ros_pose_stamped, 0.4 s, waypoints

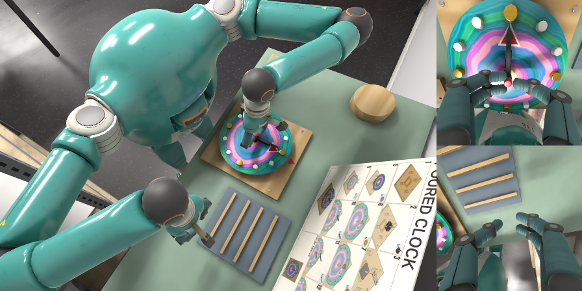R 384 -231 971, 1 1 -100, 0 -100 -1, 22, tips 0 -20 146, 12 19 147, -12 19 147. L 332 60 915, 1 -1 -100, 16 -99 1, 8, tips 0 14 129, 12 -12 130, -12 -10 130. Base. Camera 531 -219 1594, -35 25 -90, 74 67 -10
right_pose: {position: {x: 0.3838, y: -0.2306, z: 0.9706}, orientation: {x: -1.000, y: 0.000, z: -0.005, w: 0.007}}
right_gripper: {position: 0.0218}
right_thumb: {thumb_x: 0.0000, thumb_y: -0.0200, thumb_z: 0.1457}
right_index: {index_x: 0.0115, index_y: 0.0191, index_z: 0.1469}
right_middle: {middle_x: -0.0115, middle_y: 0.0187, middle_z: 0.1468}
left_pose: {position: {x: 0.3315, y: 0.0602, z: 0.9150}, orientation: {x: 0.997, y: 0.082, z: 0.002, w: 0.006}}
left_gripper: {position: 0.0080}
left_thumb: {thumb_x: 0.0000, thumb_y: 0.0140, thumb_z: 0.1288}
left_index: {index_x: 0.0115, index_y: -0.0119, index_z: 0.1298}
left_middle: {middle_x: -0.0115, middle_y: -0.0105, middle_z: 0.1297}
base: {forward: 0.0000, left: 0.0000, turn_left: 0.000}

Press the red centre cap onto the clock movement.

right_pose: {position: {x: 0.3841, y: -0.2305, z: 0.9706}, orientation: {x: -1.000, y: 0.000, z: -0.005, w: 0.007}}
right_gripper: {position: 0.0220}
right_thumb: {thumb_x: 0.0000, thumb_y: -0.0199, thumb_z: 0.1457}
right_index: {index_x: 0.0115, index_y: 0.0196, index_z: 0.1470}
right_middle: {middle_x: -0.0115, middle_y: 0.0186, middle_z: 0.1468}
left_pose: {position: {x: 0.3316, y: 0.0602, z: 0.9149}, orientation: {x: 0.997, y: 0.082, z: 0.002, w: 0.006}}
left_gripper: {position: 0.0146}
left_thumb: {thumb_x: 0.0000, thumb_y: 0.0166, thumb_z: 0.1297}
left_index: {index_x: 0.0115, index_y: -0.0146, index_z: 0.1299}
left_middle: {middle_x: -0.0115, middle_y: -0.0157, middle_z: 0.1306}
base: {forward: -0.0001, left: 0.0000, turn_left: 0.000}
